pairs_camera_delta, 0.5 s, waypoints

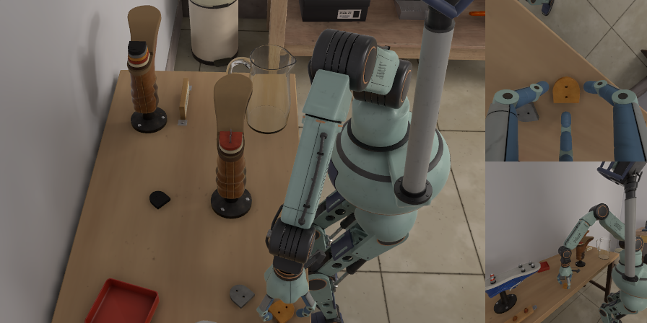R 89 317 1219, -2 68 74, 12 73 -67, 63, tips 0 -39 147, 34 20 146, -34 20 147. Base. Camera 1144, 1 -67 -74

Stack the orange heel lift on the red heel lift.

position x=+0 y=+7 z=+8 rotation rx=-0.1 ry=+0.0 rz=+0.0 grip=+1 thumb thumb_x=+0 thumb_y=+0 thumb_z=+0 index index_x=-1 index_y=+0 index_z=+1 middle middle_x=+0 middle_y=+0 middle_z=+0 | base forward=-1 left=+0 turn_left=+0.0
